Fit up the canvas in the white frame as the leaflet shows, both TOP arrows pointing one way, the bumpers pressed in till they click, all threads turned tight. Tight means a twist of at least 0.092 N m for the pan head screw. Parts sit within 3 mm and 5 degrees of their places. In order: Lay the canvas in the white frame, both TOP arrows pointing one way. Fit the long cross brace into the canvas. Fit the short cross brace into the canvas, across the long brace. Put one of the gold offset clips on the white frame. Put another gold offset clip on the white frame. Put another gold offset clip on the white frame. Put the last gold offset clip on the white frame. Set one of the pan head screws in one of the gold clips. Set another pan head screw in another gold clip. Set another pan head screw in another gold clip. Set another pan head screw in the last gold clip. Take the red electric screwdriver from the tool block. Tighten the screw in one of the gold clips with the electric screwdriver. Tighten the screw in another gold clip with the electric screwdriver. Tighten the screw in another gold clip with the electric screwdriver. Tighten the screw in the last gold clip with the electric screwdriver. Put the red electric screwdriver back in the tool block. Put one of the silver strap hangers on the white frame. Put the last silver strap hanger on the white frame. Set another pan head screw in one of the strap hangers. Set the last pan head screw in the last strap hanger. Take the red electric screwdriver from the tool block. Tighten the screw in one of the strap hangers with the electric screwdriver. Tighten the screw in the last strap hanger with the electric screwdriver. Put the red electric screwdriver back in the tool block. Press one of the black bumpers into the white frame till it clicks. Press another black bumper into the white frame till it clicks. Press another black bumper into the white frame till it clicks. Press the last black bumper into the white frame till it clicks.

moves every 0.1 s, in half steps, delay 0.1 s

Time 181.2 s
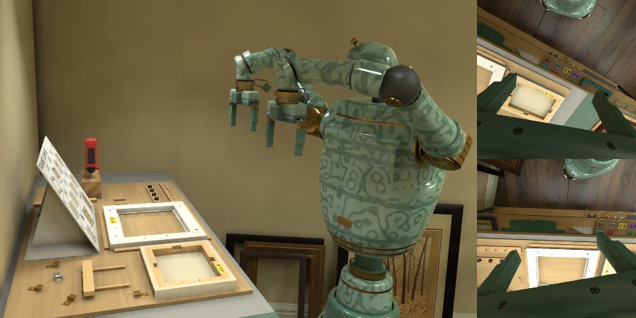C514 R503566635499600500558501418110e543506696 L530568549500600500559500419110e589517506

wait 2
R497502501499502502500
R491504499500504504500
R483506497500506507500
R478510494500508512500 L502498501
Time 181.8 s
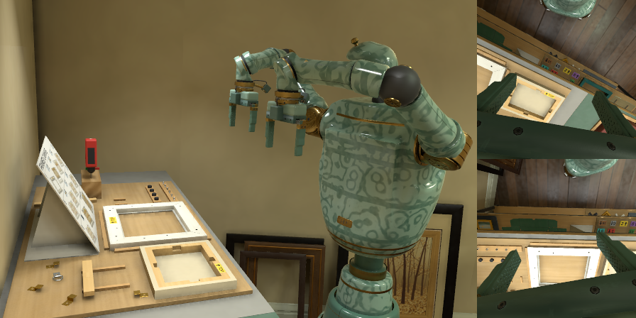C514 R502566635497600500556502417110e543507696 L530568549500600500559500419110e589517506

R472512493499508513500
R465514493497510517500
R457516491497512521500
R453518486496512523500
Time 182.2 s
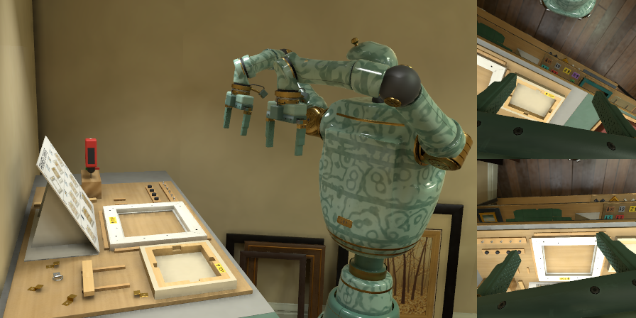C514 R495569634487599500550507414110e541507695 L530568549500600500559500419110e589517506

R447516483494512526500
R443514478490510529500e486502492
R441514474487508530500e485502491
R440512467484506530500e482504492
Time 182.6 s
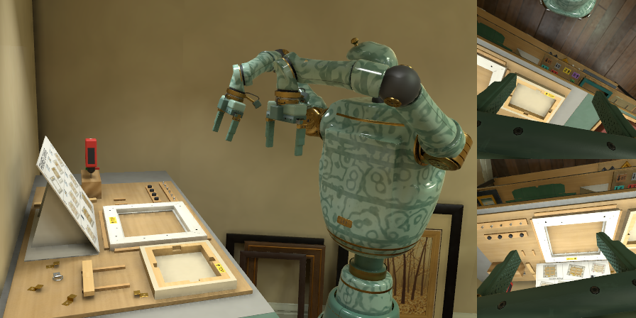C514 R482573629466594496540511409110e536507693 L530568549500600500559500419110e589517506

R442512461482502531500e479508492
R447510452479496532500e479508492
R454508445474492531500e479510492
R463506436472488528500e478512494
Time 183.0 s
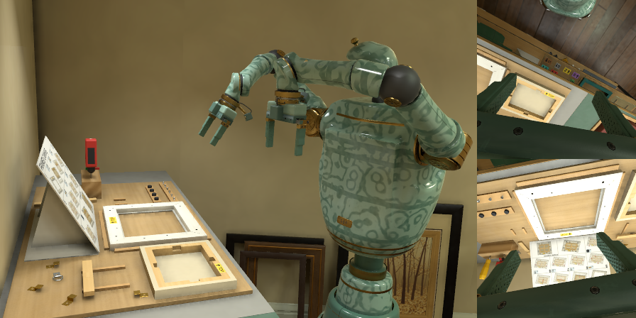C514 R471575621449585485539507408110e533508691 L530568549500600500559500419110e589517506

R476506430470482524500e476514493
R489506424469474521500e478514494
R503504420469470517500e478514494
R518504418468464511500e478516494
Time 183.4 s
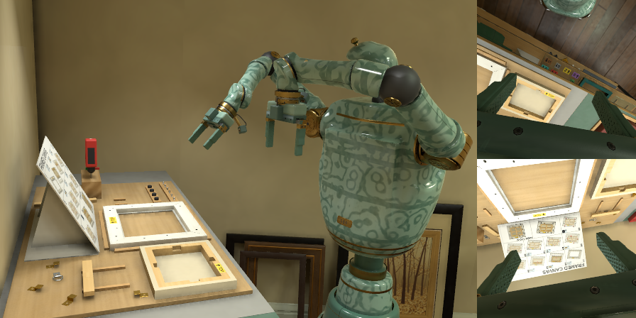C514 R467577604440568458554495416110e527511688 L530568549500600500559500419110e589517506

R532502422468462507500e480516498
R542500429473458503500e482518499
R550500439477456500500e486516501
R556500449480456498500e487514502
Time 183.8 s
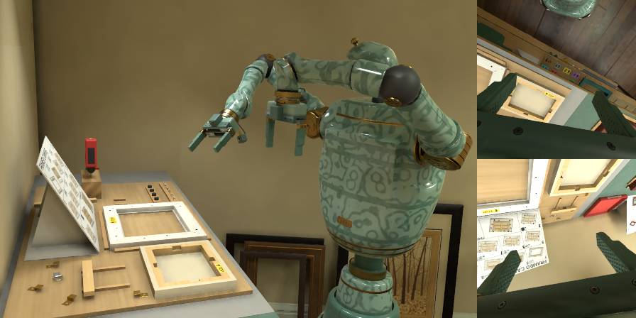C514 R473578590453557433573484434110e523513687 L530568549500600500559500419110e589517506

R561504464487456495500e490512501
R562510478494456494500e492512502
R558518492501458494500e494510503
R555526505510460492500e494510503
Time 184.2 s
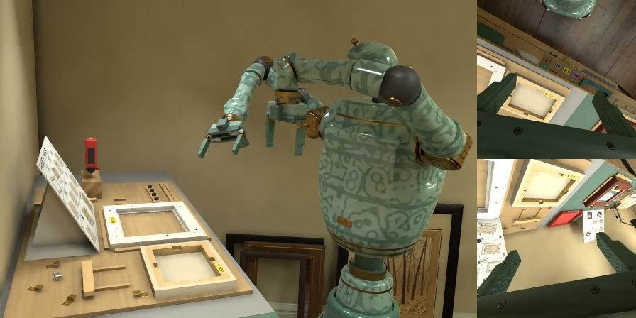C514 R485579583478553418589477461110e521515687 L530568549500600500559500419110e589517506

R554536518517462491500e495508501
R546544532524466491500e495508501
R537550543530470492500e496506500
R528554554535474493500e496506500
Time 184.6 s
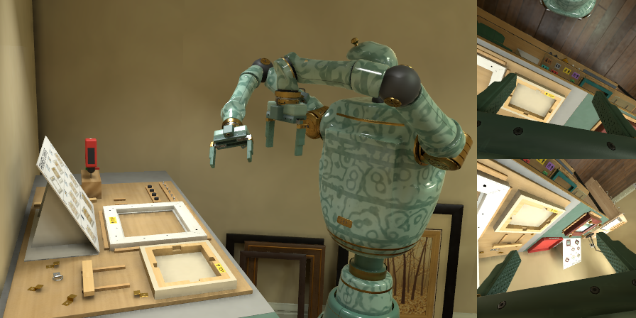C514 R495587588502564423595475482110e520517687 L530568549500600500559500419110e589517506

R519556562538480495500e496504500
R508554570540484498500e496504500
R501552573541488501500e496504500
R493548575543494502500e497502498
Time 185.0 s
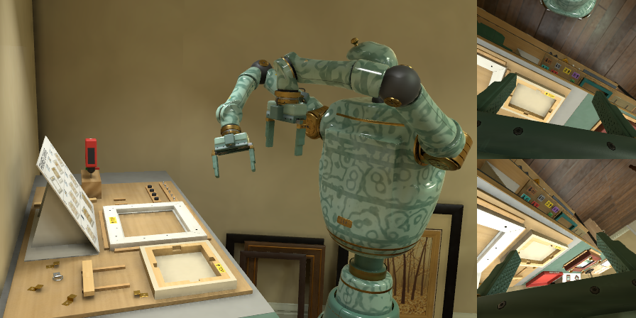C514 R498600603514584448596476489110e519519688 L530568549500600500559500419110e589517506

R485540572541498506500e498500496
R479534571540500507500e497502498
R478528568537502508500e497502498
R476522565534504509500e498500496
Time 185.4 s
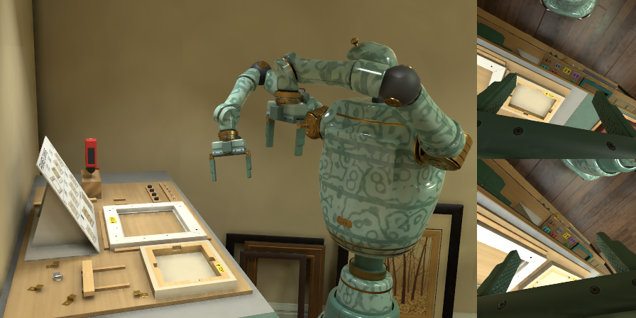C514 R495608618511596473597484483110e519520688 L530568549500600500559500419110e589517506

R474518559530504508500e498500496
R474512552527504509500e498500496
R478508545524504510500e497500498
R481506535518504508500e497500498
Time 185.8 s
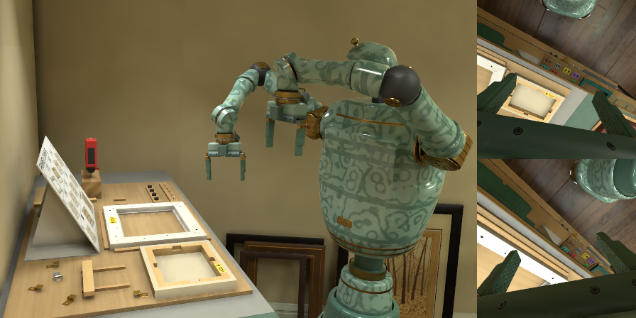C514 R490611628505599490597493478110e518520688 L530568549500600500559500419110e589517506

R485504529515504506500e498500499
R490502522511504504500e499500497
R493500512507502504500e501498498
R497498505e501498498
